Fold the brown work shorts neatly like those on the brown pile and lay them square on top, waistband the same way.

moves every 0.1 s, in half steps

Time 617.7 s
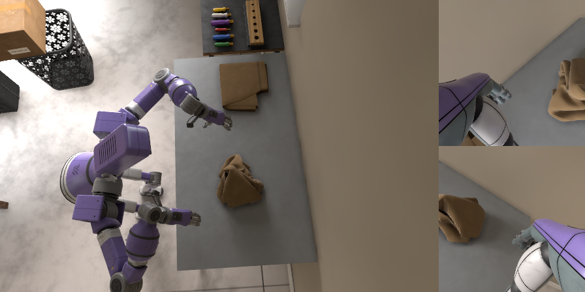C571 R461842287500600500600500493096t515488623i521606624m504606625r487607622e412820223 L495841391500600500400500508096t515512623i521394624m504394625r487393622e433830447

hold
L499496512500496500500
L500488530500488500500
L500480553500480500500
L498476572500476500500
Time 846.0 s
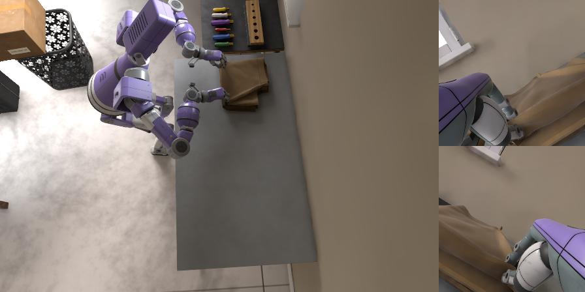C571 R505890458551584517584447512001t515533624i522550625m503549626r487548622e447862371 L502890506553584489415553500001t517469624i521452625m504453625r487452622e430864582

Rt503518493i499496497m501505498r500508500 Lt501481493i499500499m500493499r499486501
Rt501491500i500520501m501520500r499525501 L497504500t499507500i500477502m500479501r499475501
Rt500480501i500525501m500527500r500526500 L500502500t498518501i500472500m500472500r500475500
Rt500475501i499523498m501523499r501518499 Lt498524501i500475498m500475499r502487498
Rt500486500i499515498m500512499r501510498 Lt499514500i500487498m500486499r501491498
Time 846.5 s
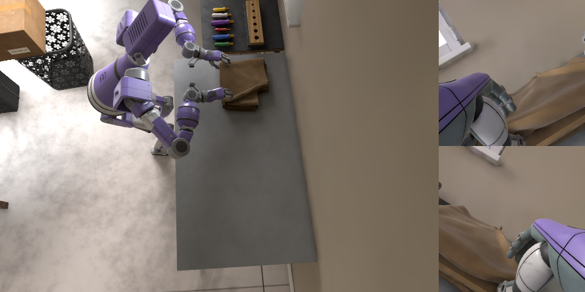C571 R505890458551584517584447512047t515515624i521576625m504578625r488576622e447862371 L501890506552584490415553500048t515485624i521422625m504422625r487425622e429864583

Rt500496500i499506499r500505499 Lt500504500i500496500m500496500
Rt500501501 Li500500501r500496500
hold
Rt500501500 Li500501500
hold
L498500499
R498498499
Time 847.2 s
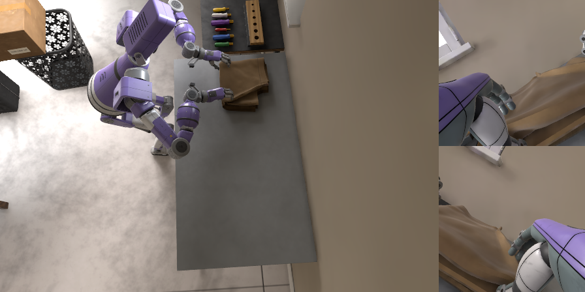C571 R505890458551584517584447512050t515514624i521580625m504580625r487580621e447862371 L501890506553584490415553500050t515486624i521421625m504421625r487420622e429864582

L497498500
hold
hold
R500498500
L498498499
R497498500
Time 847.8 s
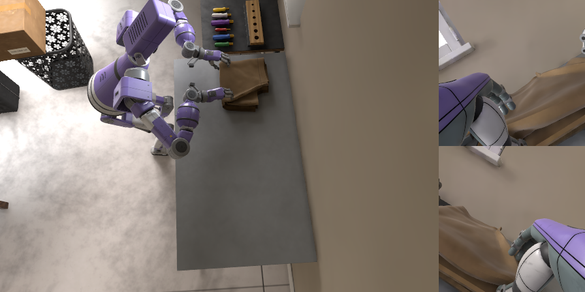C571 R505889458551584517584447512050t515514624i521580625m504580625r487580621e447862371 L501890506552584490415553500050t515486624i521421625m504421625r487420622e429864583

hold
R500500500
hold
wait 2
R497490500501498506500t500494500i500506500m500506500r500506500 L500490500500500503500t500505500i500494500m500494500r500494500
R497480500500498510500 L500478500500498510500
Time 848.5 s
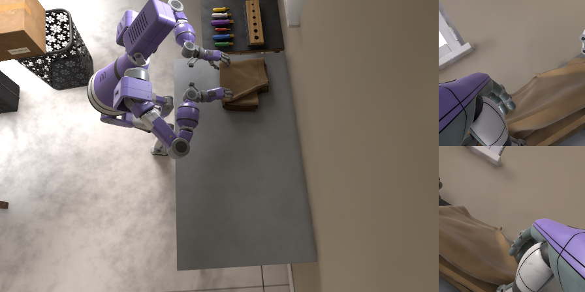C571 R504889458549585518585448512053t515513624i521581625m504581625r487581621e447861371 L501889506552585490415552500053t515487624i521419626m504419625r487419622e430863583

R500468500498500516500 L500464500501498516500t500505500
R503458500497500520500 L502456501500500520500t500502500
R505444496496500522500 L506446505500500523500
R509438495496500525500e523444503 L510438507500500526500e531448499
R513432490498500526500 L511432511500500526500e528438499
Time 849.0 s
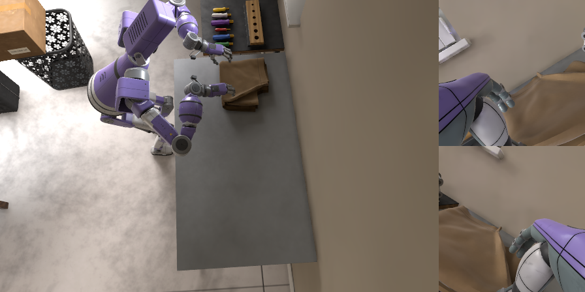C571 R504878457536592516592462513062t515509624i521585625m504585625r487586621e453851371 L501878506538592490407538499062t515492624i521415625m504415625r487414622e436854582

R515430487496500528500 L513430513500500526500e528444494
R515430487495500526500 L512430514499500527500e525450491
R515430487496498525500 L511430516499500527500
R513432483497500523500 L511432519500500526500
R513430480497500523500 L511430519500500523500
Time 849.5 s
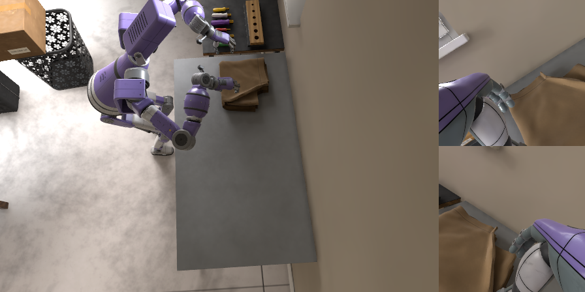C571 R508858453511599512598488514062t515509624i521585625m504585625r487586621e457837374 L504858510512599490401512499062t515492624i521415625m504415625r487414622e443840580

R514428475497500523500 L511428521500500523500
R514430475496500525500 L512430524500500523500
R512434474496500522500 L509434525500500523500
R511440476497500518500 L507440523500500520500
R509454479496500515500 L507452518501500516500
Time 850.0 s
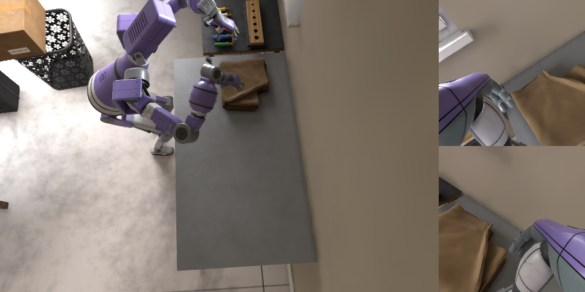C571 R510842447492599510599507515062t515509624i521585625m504585625r487586621e461827378 L505842516493599490400493500062t515492624i521415625m504415625r487414622e448830575

R508464483499500512500 L506462515501500511500
R505482491 L504482508501500506500
hold
R500500500
L500500500
hold
Rt516509501i501510499m500504501r500501500
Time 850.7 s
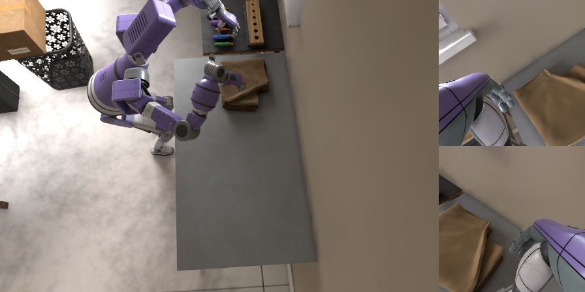C571 R511836444485599509598513514062t515509624i521585625m504585625r487586621e462824380 L506835519486599490401486499062t515492624i521415625m504415625r487414622e450826573

Rt542529495i502525495m500521501r499511500
Rt553553479i504544483m500542495r498526498
Rt536568461i505541479m501551485r497542488
Rt498568455i503526483m501538482r496543479
Ri502510491r497529481
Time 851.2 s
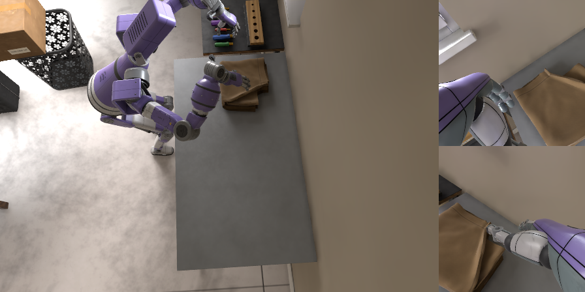C571 R511836444485599509598513514040t573583588i526637605m504641613r484630610e462824380 L506835519486599490401486499062t515492624i521415625m504415625r487414622e450826573

Rt485520487i501506494m500510491r498513488
Rt492506496i501505494m500508493r499505494
R502502501t497502500r500503497
R504506508498494499500t498501500
R508514519500488497500
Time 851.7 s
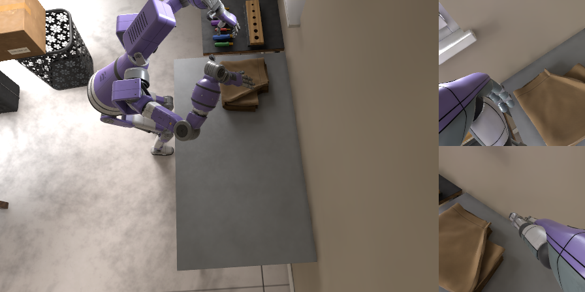C571 R512836444486599508598513516029t556604574i527643597m504654602r482645597e462824381 L506835519486599490401486499062t515492624i521415625m504415625r487414622e450826573

R514522528500484493500
R517528531500480490500t499500500e507512508
R520534536501474488500e505514506 Le495494506
R524538538501472488500t501500500e507522508
R525540537501472488500t501500500e510530513
